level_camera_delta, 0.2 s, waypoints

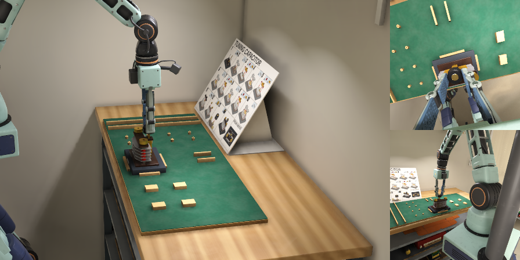R -111 710 1757, 3 100 1, 25 0 -97, 34. Base. Camera 851, 1 38 92, 100 -3 0

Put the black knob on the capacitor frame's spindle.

R500506500500500500495 B500500500
